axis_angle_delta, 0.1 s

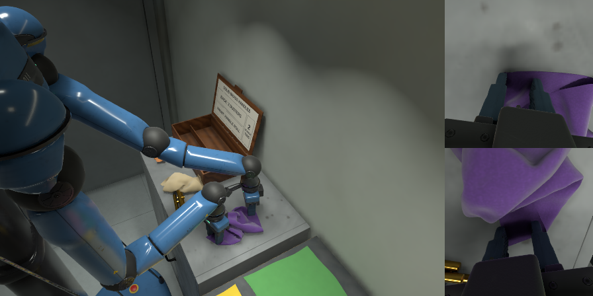R 420 -151 15, 0 0 -100, 18 -98 0, 34. L 594 -116 17, 7 -3 -100, -40 -92 0, 34. Base. Camera 171 -632 880, 38 66 -65, 87 -50 0

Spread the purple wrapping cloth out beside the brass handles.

right position: 0.0 0.0 0.0
left position: 0.0 0.0 -0.1; rotation: -0.47 -0.57 -0.68 0.1
base: 0.0 0.0 0.0
